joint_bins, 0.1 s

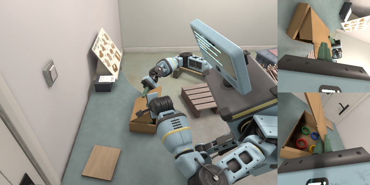R joints 91 65 -60 115 -54 29 -102, 538 -156 117, 37 90 -25, 63 -5 77, 6. L joints 130 39 -77 109 -78 54 -91, 522 12 204, 22 -73 -65, 20 -62 76, 0. Torso joints 307. Base. Camera 553 731 864, 2 -78 -63, -100 0 -2

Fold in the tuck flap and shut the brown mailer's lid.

128 128 128 128 128 128 128 10 129 123 126 133 120 125 140 0 128 128 128 128
